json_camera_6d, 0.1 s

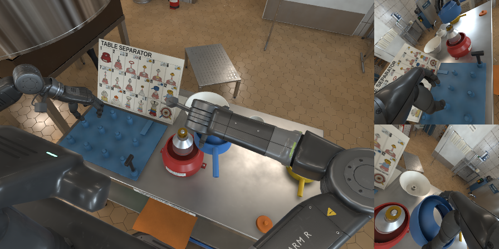R 81 17 714, 1 58 81, 54 -69 48, 96, tips 15 -23 117, 21 118 117, 4 118 119, -12 116 117, -28 105 102. L -354 -33 797, -1 60 80, -92 30 -24, 42, tips 15 -18 125, 23 -75 126, 6 -75 125, -10 -40 66, -22 -39 59. Base. Camera 810, 1 -61 -79
{"right": {"position": [0.081, 0.017, 0.714], "rotation": [-0.844, -0.431, 0.319, 0.536, -0.692, 0.484], "gripper": 0.096, "thumb": [0.015, -0.023, 0.117], "index": [0.021, 0.118, 0.117], "middle": [0.004, 0.118, 0.119], "ring": [-0.012, 0.116, 0.117], "little": [-0.028, 0.105, 0.102]}, "left": {"position": [-0.354, -0.033, 0.797], "rotation": [0.381, 0.739, -0.556, -0.924, 0.300, -0.236], "gripper": 0.042, "thumb": [0.015, -0.018, 0.125], "index": [0.023, -0.075, 0.126], "middle": [0.006, -0.075, 0.125], "ring": [-0.010, -0.040, 0.066], "little": [-0.022, -0.039, 0.059]}, "base": [0.000, 0.000, 0.000]}

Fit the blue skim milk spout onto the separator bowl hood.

{"right": {"position": [0.065, 0.003, 0.704], "rotation": [-0.739, -0.539, 0.405, 0.674, -0.607, 0.421], "gripper": 0.096, "thumb": [0.011, -0.020, 0.117], "index": [0.020, 0.109, 0.122], "middle": [0.005, 0.110, 0.121], "ring": [-0.011, 0.112, 0.118], "little": [-0.028, 0.108, 0.100]}, "left": {"position": [-0.354, -0.033, 0.798], "rotation": [0.381, 0.739, -0.555, -0.924, 0.300, -0.235], "gripper": 0.042, "thumb": [0.015, -0.018, 0.124], "index": [0.023, -0.075, 0.126], "middle": [0.006, -0.075, 0.125], "ring": [-0.010, -0.040, 0.065], "little": [-0.021, -0.039, 0.059]}, "base": [0.000, 0.000, 0.000]}
